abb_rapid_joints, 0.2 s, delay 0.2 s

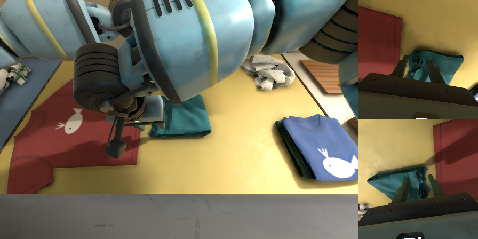R joints 144 -5 -102 101 -84 83 -78, 412 77 62, 21 -12 -97, -2 99 -13, 50. L joints 132 26 -95 90 -77 83 65, 541 80 61, -8 -13 -99, 4 -99 13, 50. Torso joints 268. Base. Head 0 58. Camera 224 0 394, 53 0 -85, 0 -100 0
T_ROB_R: MoveAbsJ [144.0,-5.0,-102.1,101.0,-84.1,83.3,-78.0], vmax, fine, tool0;
T_ROB_R: g_MoveTo 50.1;
T_ROB_L: MoveAbsJ [131.9,26.0,-95.2,90.4,-76.5,82.9,65.3], vmax, fine, tool0;
T_ROB_L: g_MoveTo 50.4;
Set_torso [267.9];
Set_base [0.0,0.0,0.0];
Set_head [0.0,58.0];

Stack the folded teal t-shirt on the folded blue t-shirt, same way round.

T_ROB_R: MoveAbsJ [145.3,-5.3,-101.4,102.4,-84.4,83.8,-76.2], vmax, fine, tool0;
T_ROB_R: g_MoveTo 54.1;
T_ROB_L: MoveAbsJ [131.6,25.3,-95.1,89.4,-75.9,83.3,65.1], vmax, fine, tool0;
